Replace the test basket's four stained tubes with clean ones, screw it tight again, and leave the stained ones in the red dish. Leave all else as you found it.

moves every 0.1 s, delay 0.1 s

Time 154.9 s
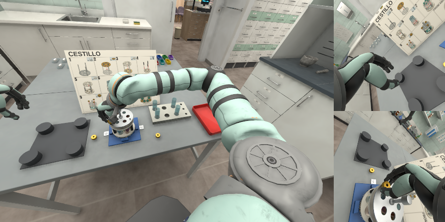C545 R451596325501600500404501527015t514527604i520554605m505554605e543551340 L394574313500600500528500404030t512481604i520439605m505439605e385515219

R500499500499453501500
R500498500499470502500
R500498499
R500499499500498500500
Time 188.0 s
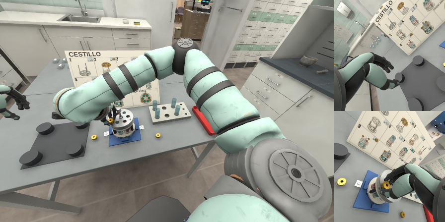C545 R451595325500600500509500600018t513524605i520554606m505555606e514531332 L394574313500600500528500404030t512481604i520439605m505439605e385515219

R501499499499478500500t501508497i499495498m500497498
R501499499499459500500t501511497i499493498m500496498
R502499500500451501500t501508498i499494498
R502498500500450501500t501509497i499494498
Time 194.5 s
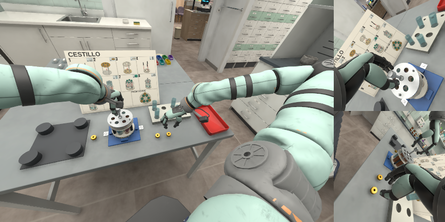C545 R512602329500600500400500498026t513520604i520559606m505559605e598528310 L458587333500600500494500400029t513481604i520440605m505440605e411519254

R508458513500510500500m500501500
R511465519499518500500e505485482
R513470524499526500500e504487483
R515475527500528500500
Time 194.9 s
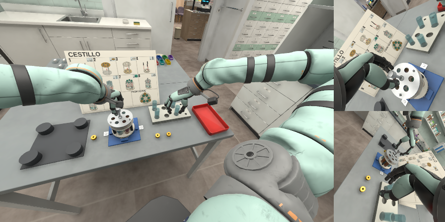C545 R516584335500600500401500513027t513520604i520560606m505560605e600518301 L457587333500600500494500400029t513481604i520440605m505440605e411519255

R516479527501527500500
R513483522501521500500
R508488515501514500500
R504493507500507500500
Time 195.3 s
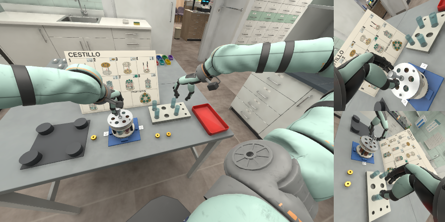C545 R522576347500600500413500550027t513520604i520560606m505560605e600512295 L457587333500600500494500400029t513481604i520440605m505440605e411519255

R502497501500502500500
hold
hold
Lt500498500i500503500m500503500
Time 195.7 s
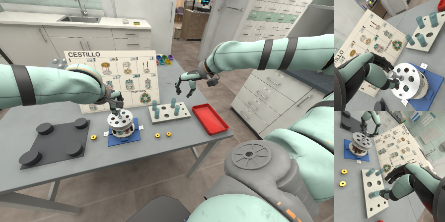C545 R523574349500600500417500555027t513520604i520560606m505560605e600511294 L457587333500600500494500400029t513481604i520440605m505440605e411519254

Lt500495500i500505500m500505500
L499498499i500506500m500505500
Lt500496500i500506500m500505500
L500499499t500496500i500506500m500505500
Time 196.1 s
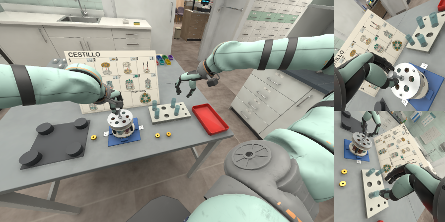C545 R523574349500600500416500555027t513520604i520560606m505560605e600511294 L457587333500600500494500400019t513477604i520446606m505445605e411519255

Li500506500m500505500
Lt500496500i500501500m500505500
Lt500501500m500505500
Lt500496499i500504499m500501499
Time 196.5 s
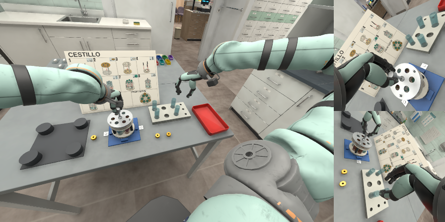C545 R523574349500600500416500555027t513520604i520560606m505560605e600511294 L457587333500600500494500400013t513475605i520449606m505450606e411519255

Lt500492498i499507498m500502498
Li499505499
Lm500503499
Lt501492498m500503499
Li499505498
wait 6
Rt500497500i500503499m500503500 L500494498
R498498498 L500489498
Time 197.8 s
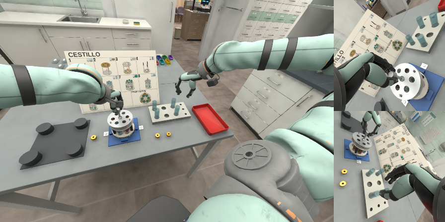C545 R523574349500600500416500555027t513520604i520560606m505560605e600511294 L457587333500600500494500400012t513475604i520451606m505450605e411519255

R491500496500497500500i500502500 L500485498
R481502493500494500500 L498483498
R469504491500490500500 L493480496t501491497m500503498
R460507489500486500500 L485479493500499500500t501490497m500504498
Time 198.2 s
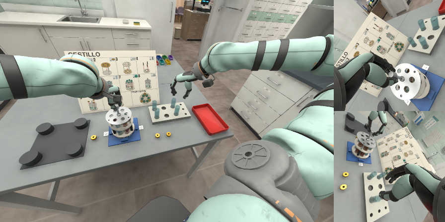C545 R517575347500600499413501549033t513517604i520562605m505563605e599514298 L457581333500600500494500400012t513475604i520451606m505450605e411517253

R454508487500485501500 L470485488500497500500t501489497i499506498
R452508486501484501500 L458492483500496500500
R451508486501483501500 L453495480500496500500
R450508485500483500500 L452496479500496500500
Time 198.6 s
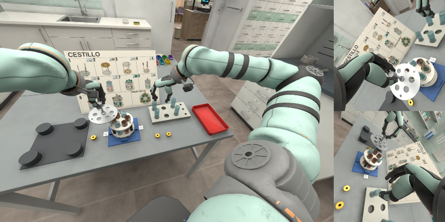C545 R497580342500600500404500527033t513517604i520562605m505563605e593537319 L442576328500600500498500400011t513474604i520450606m505450605e403514245

R451508485500484500500 L452496479499496500500e477501472
R451508485500484501500 L452496480499496500500e479502472
R452508485501483501500 L453495480500496500500e481503472
R452508486501483501500 L453495480500496500500
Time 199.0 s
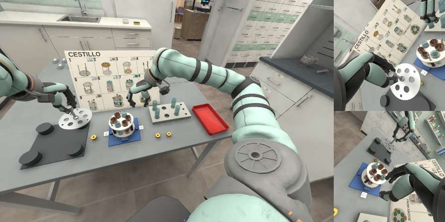C545 R475584337500600499400500502033t513517604i520562605m505563605e573555334 L421575320500600500504500400011t513474604i520450606m505450605e392515232

R453509486500484501500 L456496481499496500500
R455509487500485501500 L460496484500496500500
R465514490501488501500 L470497487500497501500
R478520493501492501500 L481497491500498501500
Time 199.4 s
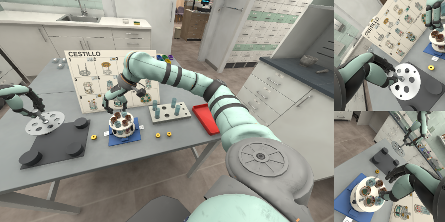C545 R455588332501600499402500478033t513517604i520562605m505563605e550562339 L403574313501600500510500401011t513474604i520450606m505450605e385517220

R491521496500496501500 L492497495
R499520499 L499497498
R502517500
R502512500
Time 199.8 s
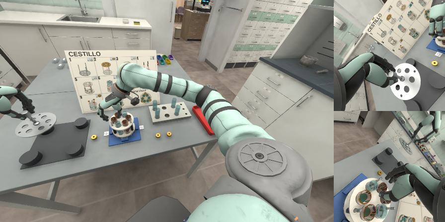C545 R451598331500600500404500473033t513517604i520562605m505563605e544569338 L399574311500600500511500401011t513474604i520450606m505450605e383518217

R501505499
hold
hold
R501499499 L501498499
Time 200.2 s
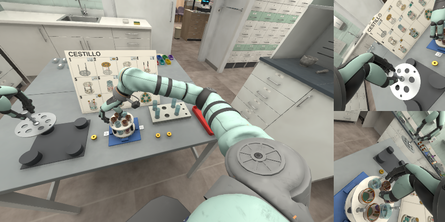C545 R451601331500600500404500473033t513517604i520562605m505563605e545571337 L399574311500600500511500401011t513474604i520450606m505450605e383517217

hold
Lt502490497
L501498499
R502498499 L502498500
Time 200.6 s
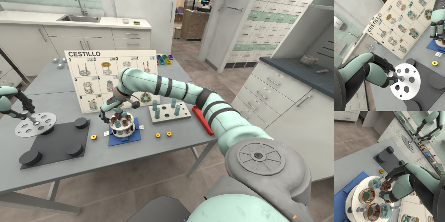C545 R451601331500600500404500473033t513517604i520562605m505563605e545571337 L399574311500600500511500401011t513474604i520450606m505450605e383518217

hold
hold
hold
R500499499t500505500i500494500m500495500
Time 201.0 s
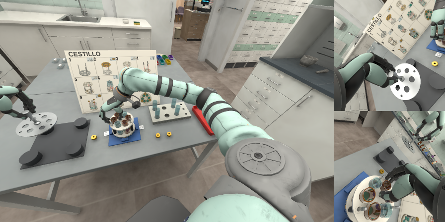C545 R452601331500600500404500473033t513517604i520562605m505563605e545571337 L399574312500600500511500401011t514474604i520450606m505450605e383517217

hold
Ri500494500m500495500
Rt500504500i500494500m500495500
Ri500494500m500495500
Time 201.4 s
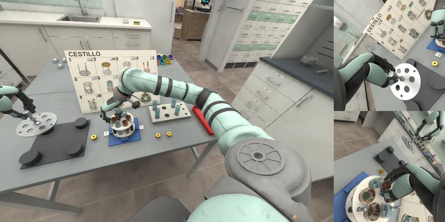C545 R451601331500600500404500473023t513521604i520556606m505557605e545571337 L399574312500600500511500401011t514474604i520450606m505450605e384517217

Rt500499500i500499499m500495500
Rt500502500i499497499m500500499
Rt501508498i499496499m500499499
Rt501509498
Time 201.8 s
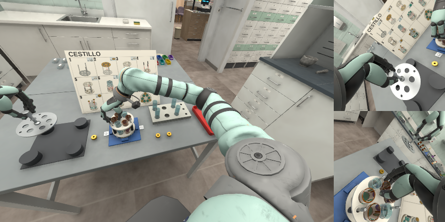C545 R451601331500600500404500473021t512520605i520554605m505555605e545571337 L399574312500600500511500401011t514474604i520450606m505450605e384518217

hold
Ri499494498m500497499
hold
hold
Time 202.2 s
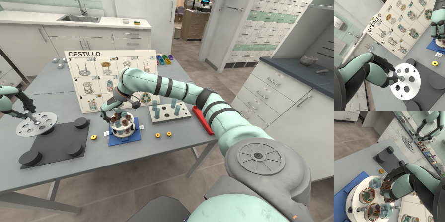C545 R451601331500600500404500473019t513522604i520554606m505555605e545571337 L399574312500600500511500401011t514474604i520450606m505450605e383518217

hold
hold
hold
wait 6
R501492499
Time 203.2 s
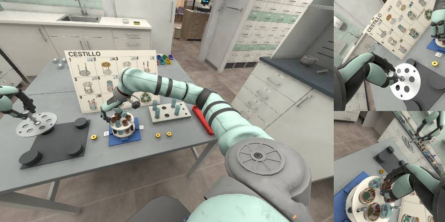C545 R451601331500600500404500473019t512522604i520553605m505555605e545571337 L399574312500600500511500401011t514474604i520450606m505450605e383517217

R501486499
R501479499
R501472499
R501464500
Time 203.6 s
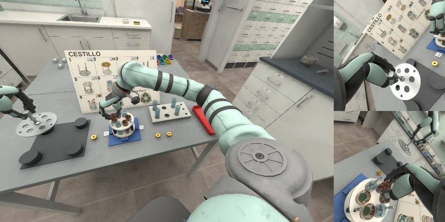C545 R452594331500600500404500473019t512522604i520553605m505555605e545568338 L399574312500600500511500401011t514474604i520450606m505450605e384517217

R502458500
R507458501500501500500
R516464505500502500500
R532478510500503500500
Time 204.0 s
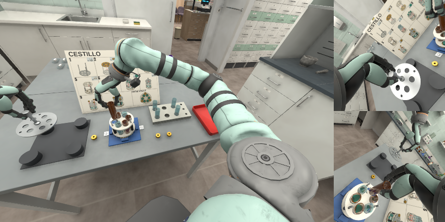C545 R454577332500600500403500474019t512522604i520553605m505555605e544557340 L399574312500600500511500401011t514474604i520450606m505450605e384518217

R546492515500504500500t501508498i499496499m500497499
R552499518500505500500t501509498
R552501519499505499500i499495499
R552501518499505499500
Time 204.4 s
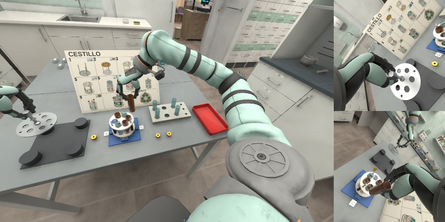C545 R473574339499600500402499480019t512522604i520554605m505555605e562553337 L399574312500600500511500401011t514474604i520450606m505450605e383518217

R551500518500505499500
R551500518500505499500 L500498498
R552501518500505499500
R552501518500505499500
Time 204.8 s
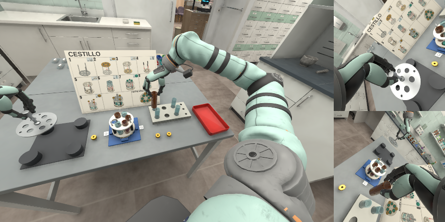C545 R495575347499600500401499488019t512522604i520554606m505555605e583548329 L399574312500600500511500401011t514474604i520450606m505450605e383518217

R553501518500505499500
R553501518500505499500
R551500516500505499500
R545499514500505499500e501453473
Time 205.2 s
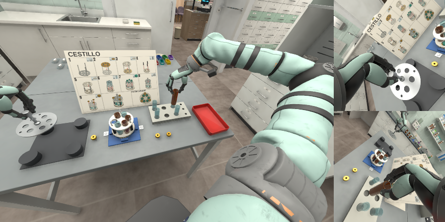C545 R518576355499600499400499496019t512522604i520554606m505555605e597532314 L399574312500600500511500401011t514474604i520450606m505450605e383518217

R539498513501504499500e506485485
R539499513500504499500e512505491
R541500513500504499500e513512493
R544501514500504499500e512514494
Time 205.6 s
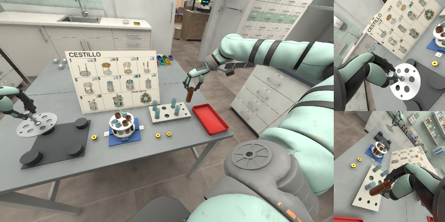C545 R536576362499600500400499503019t512522604i520554606m505555605e600521305 L399574312500600500511500401011t514474604i520450606m505450605e383518218

R546500516500505499500e510515496
R548501516500505499500e508516498
R548507516500505498500e506516500
R545515515500505498500e503515503
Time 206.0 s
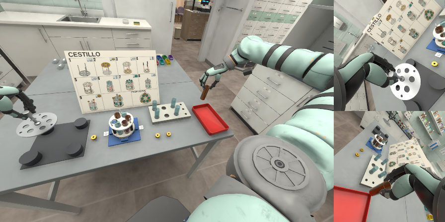C545 R557577369498600500401498511019t512522604i520554606m505555605e605527301 L399574312500600500511500401011t514474604i520450606m505450605e383518217

R534526511500503498500e500513506
R521535507e498512508
R509531503e497508508
R502521500e497504506
